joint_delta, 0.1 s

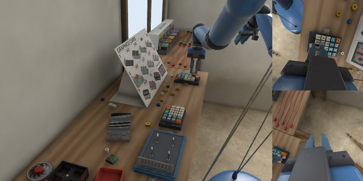R joints 29 -8 138 0 -95 0, 411 -398 191, 50 -27 -82, -48 -88 0, 28. L joints -40 40 49 -6 -107 161, 483 -98 59, -17 28 -94, 85 53 0, 17. Torso joints 702. Base. Camera -238 895 564, 69 -56 -47, -63 -78 0

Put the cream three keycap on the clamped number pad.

L500491516500493499495 B500500500
